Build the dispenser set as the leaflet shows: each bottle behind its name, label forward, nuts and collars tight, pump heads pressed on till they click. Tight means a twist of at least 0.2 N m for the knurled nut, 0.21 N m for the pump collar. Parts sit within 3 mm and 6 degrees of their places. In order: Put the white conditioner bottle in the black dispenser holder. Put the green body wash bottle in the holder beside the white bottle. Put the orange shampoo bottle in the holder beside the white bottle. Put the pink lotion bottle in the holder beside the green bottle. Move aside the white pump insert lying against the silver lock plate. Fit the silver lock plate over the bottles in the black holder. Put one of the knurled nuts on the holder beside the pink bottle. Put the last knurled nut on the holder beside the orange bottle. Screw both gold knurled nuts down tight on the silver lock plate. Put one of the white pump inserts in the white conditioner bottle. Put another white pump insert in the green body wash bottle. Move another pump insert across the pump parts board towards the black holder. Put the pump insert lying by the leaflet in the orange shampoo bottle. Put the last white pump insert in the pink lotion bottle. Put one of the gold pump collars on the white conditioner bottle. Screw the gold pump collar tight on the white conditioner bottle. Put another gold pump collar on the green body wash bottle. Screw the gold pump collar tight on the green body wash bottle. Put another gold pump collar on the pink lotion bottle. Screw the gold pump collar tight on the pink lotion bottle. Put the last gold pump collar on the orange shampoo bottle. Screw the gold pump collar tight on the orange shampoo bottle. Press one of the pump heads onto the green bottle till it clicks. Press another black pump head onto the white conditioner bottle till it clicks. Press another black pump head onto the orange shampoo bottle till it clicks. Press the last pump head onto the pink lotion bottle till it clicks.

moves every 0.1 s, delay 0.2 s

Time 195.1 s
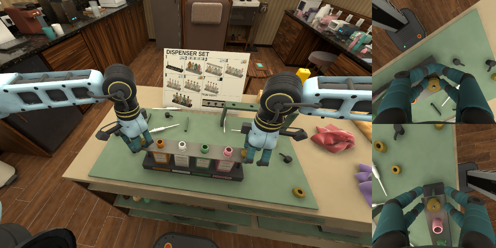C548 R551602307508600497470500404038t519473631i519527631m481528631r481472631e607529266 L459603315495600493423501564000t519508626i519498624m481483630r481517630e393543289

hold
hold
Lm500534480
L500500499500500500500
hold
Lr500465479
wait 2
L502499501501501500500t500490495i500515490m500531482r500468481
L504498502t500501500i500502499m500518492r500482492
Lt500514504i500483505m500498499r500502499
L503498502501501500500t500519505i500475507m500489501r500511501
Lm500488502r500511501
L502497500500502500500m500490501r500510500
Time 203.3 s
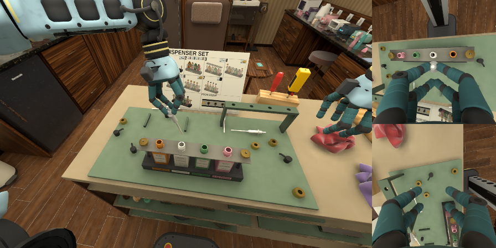C548 R598576315500600500470501405043t519470631i519529631m481530631r481470631e621536243 L491568324512592464402516507007t519510630i519488630m481496631r481506630e427516295

L505502492
hold
hold
hold
hold
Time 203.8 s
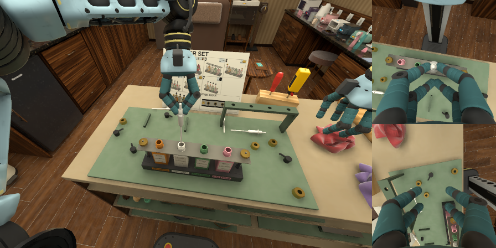C548 R598576315500600500470500405043t519470631i519529631m481530631r481470631e621536243 L495566319502588453400501497007t519510630i519488630m481496631r481506630e435515296

L498501499501500500500
L497503499502500499500
L496509498
L497516498
L498528499
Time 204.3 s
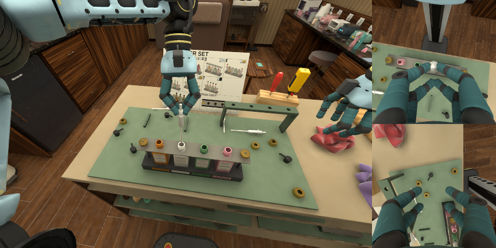C548 R598576315500600500470500405043t519470631i519529631m481530631r481470631e621536243 L495567319503589454400501497007t519510630i519488630m481496631r481506630e434515296

L499538499
L499542499
L499540499
L498532499i500526486
L498523499
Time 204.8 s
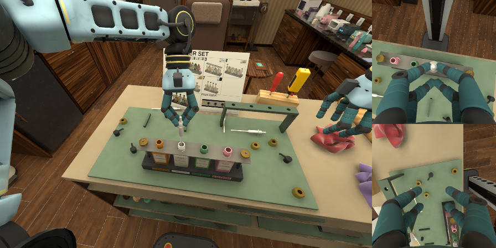C548 R598576315500600500470500405043t519470631i519529631m481530631r481470631e621536243 L495581319503589454400501497007t519510630i519488630m481496631r481506630e433519299

L499513499
hold
hold
hold
hold
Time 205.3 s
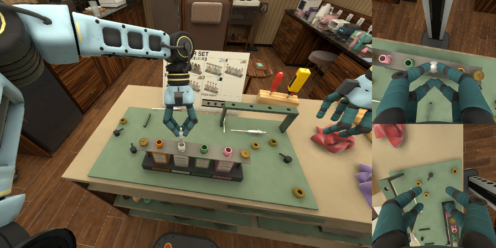C548 R598576315500600501470500405043t519470631i519529631m481530631r481470631e621536243 L495589319503589454400502497007t519510630i519488630m481496631r481506630e433521300

hold
hold
L497499499
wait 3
L499500499
hold
hold
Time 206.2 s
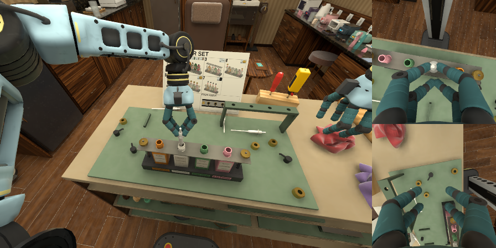C548 R598576315500600500470500405043t519470631i519529631m481530631r481470631e621536243 L494589319503589455400502497007t519510630i519488630m481496631r481506630e432521300

hold
L499500498
L500501498
L500503498500499500500
L499504499
L498505499
L498506499t500486494i500526485
L499506499
L499506499
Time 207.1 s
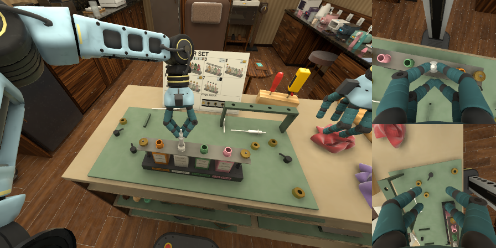C548 R598576315500600500470500405043t519470631i519529631m481530631r481470631e621536243 L495590319503589454400501496007t519510630i519488630m481496631r481506630e432522300

L499506499
L499506499
L499506499
L499506499
L499506499
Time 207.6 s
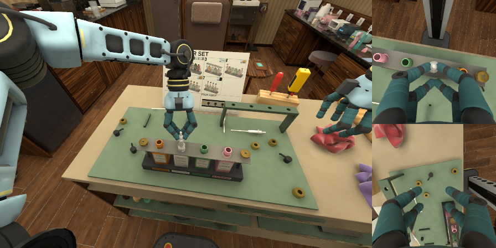C548 R598576315500600500470500405043t519470631i519529631m481530631r481470631e621536243 L495593319503589454400501496007t519511630i519488630m481496631r481506630e433523301

L499506499
L499506499
L499506499
L498506499
L498506499
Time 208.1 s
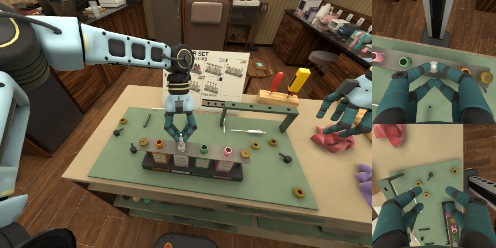C548 R598576315500600500470500405043t519470631i519529631m481530631r481470631e621536243 L495596319503589454400501496007t519511630i519488630m481496631r481506630e433524302

L498506499
L499507499
L499507499
L499506499
L499504499
